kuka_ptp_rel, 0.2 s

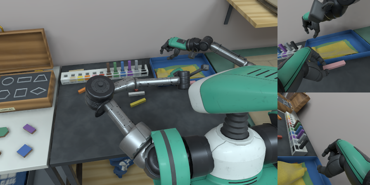R joints 104 29 -73 78 86 -37 -6, 724 29 904, 31 36 -88, 56 68 48, 17, tips 15 24 124, 15 69 126, 6 43 74, -10 40 66, -21 39 59. L joints 130 37 -102 125 52 -69 116, 545 -16 860, 19 -39 -90, -98 -18 -12, 2, tips 15 -35 124, 16 -60 125, 7 -44 64, -10 -41 57, -22 -42 52. Torso joints 92. Base. Camera -183 343 1593, 69 -13 -72, -18 -98 1

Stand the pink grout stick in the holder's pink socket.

L: PTP_REL {A1 2.49, A2 4.48, A3 -1.45, A4 1.25, A5 -0.19, A6 2.84, A7 -8.45}
L: GRIP(0.1)
